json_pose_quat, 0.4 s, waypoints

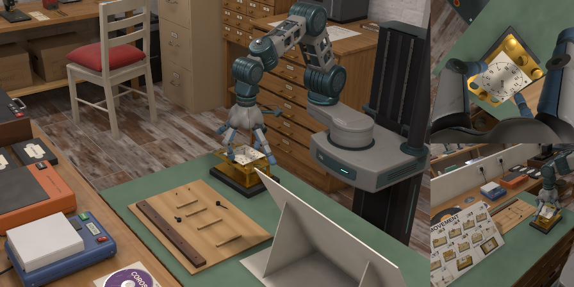R 438 -86 927, 1 -1 -100, 99 10 1, 84, tips 0 -52 157, 124 0 139, 0 51 157, -124 0 139. Base. Camera 1292 1094 1725, -47 -75 -47, -84 54 -1
{"arm": {"position": [0.438, -0.086, 0.927], "rotation": [0.008, 0.669, 0.743, -0.002], "gripper": 0.084, "thumb": [0.000, -0.052, 0.157], "index": [0.124, 0.000, 0.139], "middle": [0.000, 0.051, 0.157], "ring": [-0.124, 0.000, 0.139]}, "base": [0.000, 0.000, 0.000]}

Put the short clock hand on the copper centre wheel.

{"arm": {"position": [0.437, -0.085, 0.976], "thumb": [0.000, -0.051, 0.157], "index": [0.124, 0.000, 0.138], "ring": [-0.124, 0.000, 0.138]}}
